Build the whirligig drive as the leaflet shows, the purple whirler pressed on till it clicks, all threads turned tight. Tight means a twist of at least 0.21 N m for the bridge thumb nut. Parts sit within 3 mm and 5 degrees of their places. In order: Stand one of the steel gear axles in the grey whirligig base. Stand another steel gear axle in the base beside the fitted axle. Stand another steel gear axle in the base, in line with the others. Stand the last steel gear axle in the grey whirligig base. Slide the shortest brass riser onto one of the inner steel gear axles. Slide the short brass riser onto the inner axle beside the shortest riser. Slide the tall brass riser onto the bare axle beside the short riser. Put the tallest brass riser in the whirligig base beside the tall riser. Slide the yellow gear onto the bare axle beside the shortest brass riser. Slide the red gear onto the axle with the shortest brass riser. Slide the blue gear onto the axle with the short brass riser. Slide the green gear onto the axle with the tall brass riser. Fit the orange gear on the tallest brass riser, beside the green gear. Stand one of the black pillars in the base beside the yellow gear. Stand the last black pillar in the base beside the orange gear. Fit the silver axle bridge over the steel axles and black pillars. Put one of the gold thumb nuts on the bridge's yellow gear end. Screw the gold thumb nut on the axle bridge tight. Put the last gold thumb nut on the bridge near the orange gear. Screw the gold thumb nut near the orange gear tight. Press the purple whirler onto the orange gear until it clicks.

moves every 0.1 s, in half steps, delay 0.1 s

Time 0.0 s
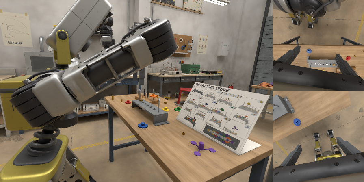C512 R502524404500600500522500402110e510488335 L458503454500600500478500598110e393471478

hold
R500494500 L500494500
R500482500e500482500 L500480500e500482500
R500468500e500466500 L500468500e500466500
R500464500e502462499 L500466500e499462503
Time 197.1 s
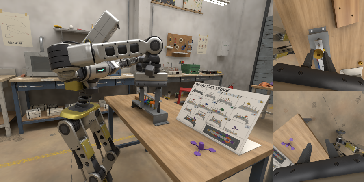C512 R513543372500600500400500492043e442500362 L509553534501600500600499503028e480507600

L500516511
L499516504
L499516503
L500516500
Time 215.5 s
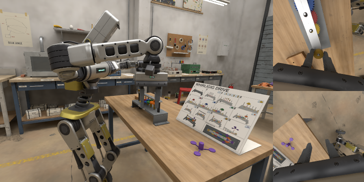C512 R513543372500600500400500492043e442500362 L509562536500600500402500521028e479511601

L498500501500618500500
L498500501500618500500
L498500501500620500500
L499500503500620500500
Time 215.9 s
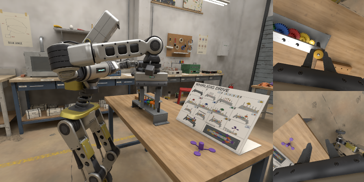C512 R513543372500600500400500492043e442500362 L509562536500600500455500589028e478511601

L499500503500618500500
L499500503500618500500
L499500503500610500500e496494499
L498500501500570500500
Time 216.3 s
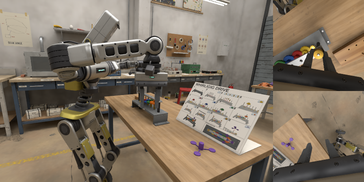C512 R513543372500600500400500492043e442500362 L509562536500600500531500595028e478512601

hold
L498500501500504500500
hold
hold
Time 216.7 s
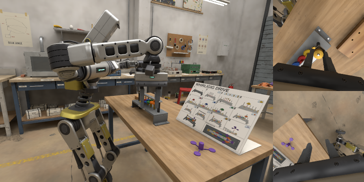C512 R513543372500600500400500492043e442499362 L509562537501600500559500580028e478511602

L498500501500450500512
L498500501500400500500
L500500500500380500500
L500500500500380500500
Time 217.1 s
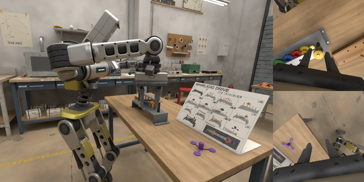C512 R512543372500600500400500492043e442499362 L509562537500600500516500599040e478511602

L499500498500382500500
L499500498500382500500
L501498497500380500500
L502500499500380500500e499496498
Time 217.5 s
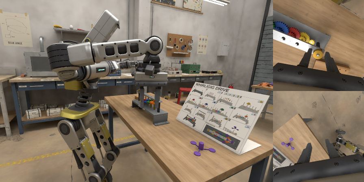C512 R512542372500600500400500492043e442499362 L509562536500600501433499574040e478511601

L502500499500382500500
L502498499499382498500
L500500500500382500500
L500500500500382500500
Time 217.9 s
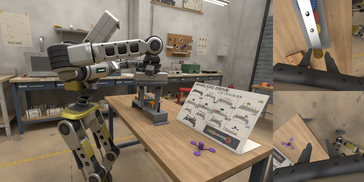C512 R512542372500600500400500492043e442500362 L509562536500600500400500494040e478511601

L500500500500380500500e497494499
L502500499500380500500
L502500499500382500500
L501502502500382500500
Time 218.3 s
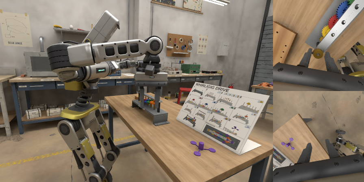C512 R512543372500600500400500492043e442500362 L509562536499600500443499418040e478510601

L501500502500382500500
L500500500502382499500
L500500500502380499500
L501500502500380500500e494496502
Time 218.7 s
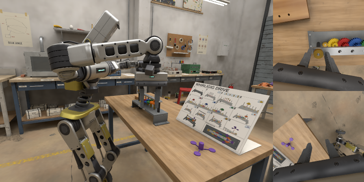C512 R512542372500600500400500492043e442500362 L509562536500600500528500404040e478511601

L499500503500382500500
L500500500500382500500
L500500500500382500500
L498500501500398500460
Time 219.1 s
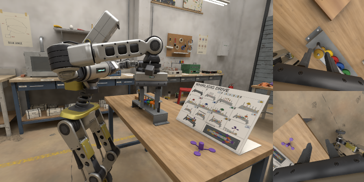C512 R512543372500600500400500492043e442500362 L509562537500600500593500462040e478511602

L498500501500480500500
L500500500500568500500
L500500500500610500500
L500500500500618500500e499494498
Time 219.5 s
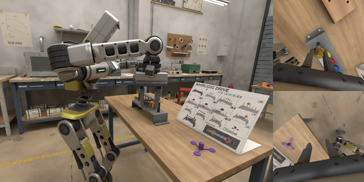C512 R513543372500600500400500492043e442500362 L509562537501600500591499458028e478511602

L499500498500618500500
L499500498500618500500
L499500498500620500500
L497500499500620500500
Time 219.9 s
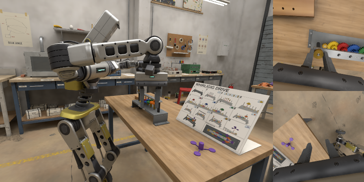C512 R513543372500600500400500492043e442500362 L510562536500600499524499403028e478511602

L497500499500618500500
L497500499500618500500
L497500499500618500500
L497500499500618500500e499492498
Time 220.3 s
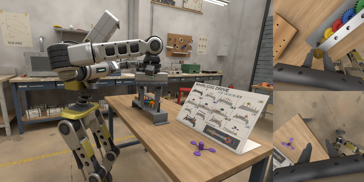C512 R513543372500600500400500492043e442500362 L509562536500600499439499420028e478511601

L497500499500618500500
L497500499500618500500
L496500501500618500500
L496500501500618500500
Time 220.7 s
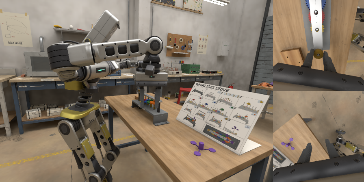C512 R513543372500600500400500492043e442500362 L509562536499600500400499497028e478510601

L496500501500618500500
L498500501500618500500
L498500501500620500500
L498500501500612500500
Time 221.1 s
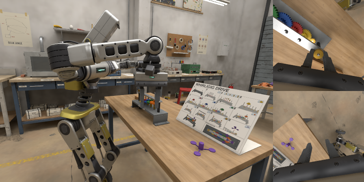C512 R513543372500600500400500492043e442500362 L509562536500600500435499576028e478511601

L498500501500570500500
hold
hold
hold
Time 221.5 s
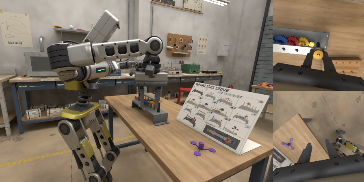C512 R512543372500600500400500492043e442500362 L509562536500600500470500595029e478512601

L498500501500504500511
hold
hold
hold
L502490499
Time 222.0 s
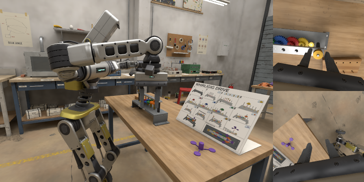C512 R512542372500600500400500492043e442500362 L509562536500600500471500596040e478512601

L502474499
L514458497500498500500
L533446490499494498500
L551458484499474496500
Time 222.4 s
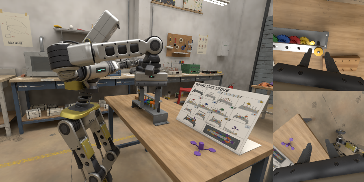C512 R512542372500600500400500492043e442500362 L509559536500600500471500596040e479510601

L563490479495446493500
L575522477492426490503
L592538471491420488500e537484474
L603544467489422487500e545484465
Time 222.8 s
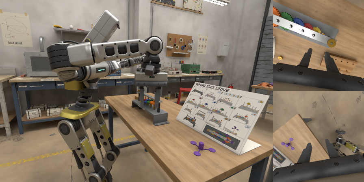C512 R512543372500600500400500492043e442500362 L521553532504600498445504584040e486506596

L607544468487422488500e547488460
L607546468483420489500
L607546468481420490500
L607546466480422490503
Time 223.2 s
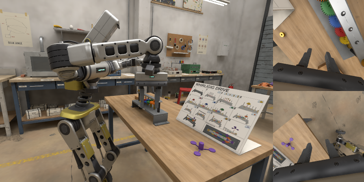C512 R512542372500600500400500492043e442500362 L543562526514599495408515538043e497503587

L607546466478424491500
L607546468476424492503
L607544468474422492500
L607544466473424495500e542524427
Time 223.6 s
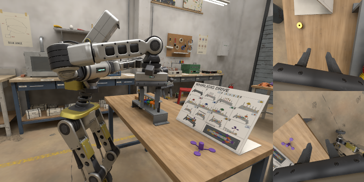C512 R512543372500600500400500492043e442500362 L569573517525596490407521470047e508507574

L607544466471426496500
L604542469470428494500
L594540472473434495500
L575532477477448495503
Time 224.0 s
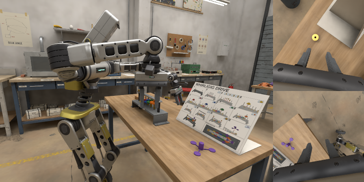C512 R512543372500600500400500492043e442500362 L592583510534593487439511422047e516514557

L551522484484464497500
L531512491489480498500
L514506497495492498500
hold
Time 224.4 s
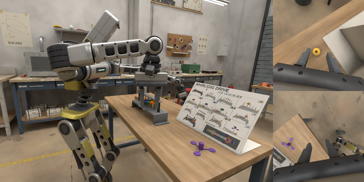C512 R513543372500600500400500492043e442500362 L604588506539591485463501407050e519521544

hold
hold
hold
hold
L501516504
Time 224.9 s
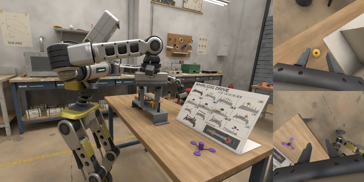C512 R512543372500600500400500492043e442500362 L605588506540590485465500406050e519522543

L505534507
L504542505
L501540502
L500530500
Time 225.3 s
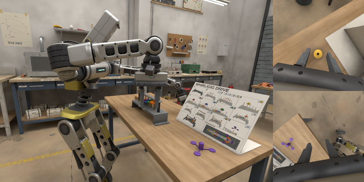C512 R513543372500600500400500492043e442500362 L605594507540591485465500406050e519526541

L500520500
L500510500
hold
hold
